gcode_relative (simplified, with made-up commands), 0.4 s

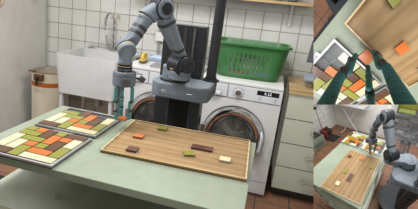R 441 -126 65, 0 1 -100, -1 100 1, 48. Camera 1891 456 573, -92 -27 -27, -31 95 9

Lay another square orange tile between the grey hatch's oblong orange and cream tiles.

G91 G1 X-28.0 Y-87.7 Z-8.1 A-0.3 B-0.2 C-0.5 S38.6
